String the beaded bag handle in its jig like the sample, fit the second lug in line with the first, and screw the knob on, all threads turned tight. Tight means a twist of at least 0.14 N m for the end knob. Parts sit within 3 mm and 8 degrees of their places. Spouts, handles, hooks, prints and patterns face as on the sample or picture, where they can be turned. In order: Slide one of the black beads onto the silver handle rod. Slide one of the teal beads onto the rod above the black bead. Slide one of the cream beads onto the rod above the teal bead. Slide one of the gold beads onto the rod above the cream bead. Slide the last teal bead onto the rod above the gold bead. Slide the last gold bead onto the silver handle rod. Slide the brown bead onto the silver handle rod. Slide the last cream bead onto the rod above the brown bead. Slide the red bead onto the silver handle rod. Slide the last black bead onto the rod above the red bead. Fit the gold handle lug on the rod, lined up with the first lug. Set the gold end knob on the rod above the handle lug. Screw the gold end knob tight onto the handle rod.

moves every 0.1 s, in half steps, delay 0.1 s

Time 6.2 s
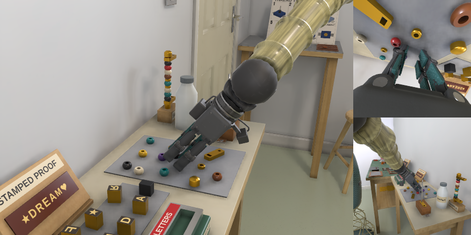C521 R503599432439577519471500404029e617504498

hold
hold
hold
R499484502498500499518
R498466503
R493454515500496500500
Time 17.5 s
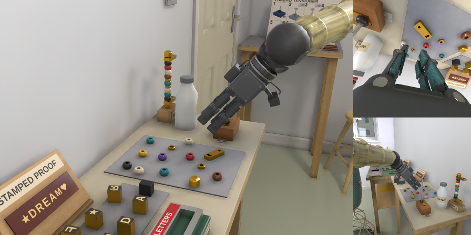C521 R522584449440578519470500405029e651519508

R423502433
R423502436
R426512438e389470467
R433522446e396486471
R454528465e426498481
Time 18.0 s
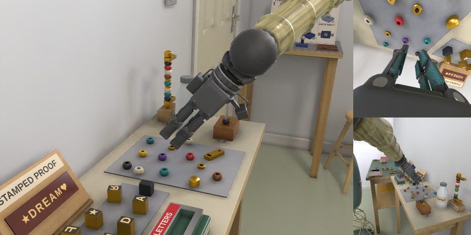C521 R499585429440578519470501405029e617504498

R476528482
R494518495
R497506500
hold
hold
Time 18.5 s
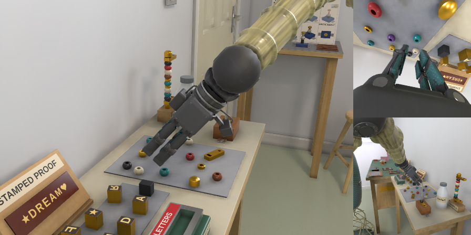C521 R492591424440578519470500404029e605504495

hold
hold
R501500498
hold
R503500500
hold
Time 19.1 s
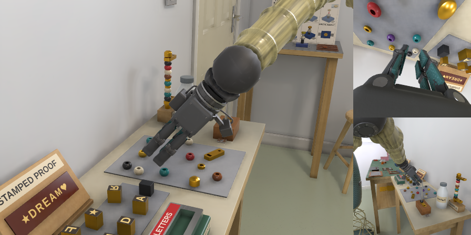C521 R493591423440577519471500404029e605504495

R500500500
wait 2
R500510500
R500522500
R498530499
R500530497
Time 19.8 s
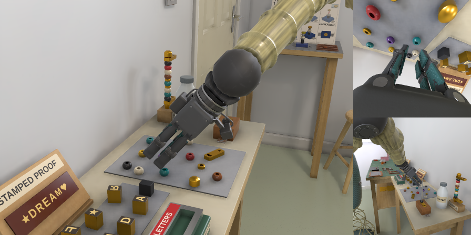C521 R493594424440577519471500404029e605505496

R501524498
R500516500
R500506500
hold
R500502500498500499483
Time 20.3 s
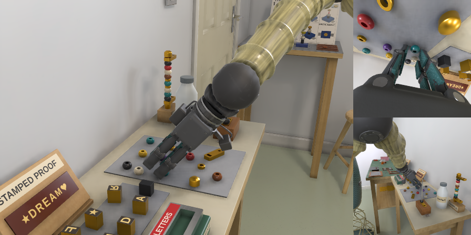C521 R493599424440577519471500404029e602508496

hold
R501502498500500500500
hold
R500490500
R502472504
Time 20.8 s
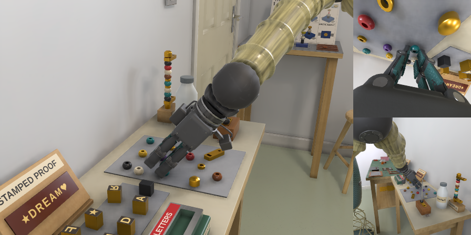C521 R493599424440578519471500404020e602507496

R512448514e542488507
R526430528497500500500e575490515
R539428545e598494520
R547432554497500500500e607508525
R549434558496500502500
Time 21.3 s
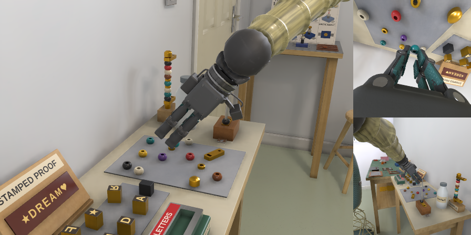C521 R498585430440578517471499404020e618505499

R550436559
R550438559497500500500
R549438558497500500500
R549440561496502502500e597548514
R551444565e590556514
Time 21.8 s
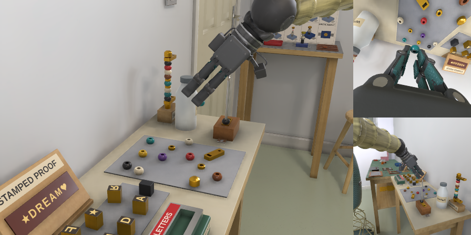C521 R514565448438577514471494404020e648512505

R553448569497500500500
R556456571497500500500
R555466573
R551478577499502502500
R542490567
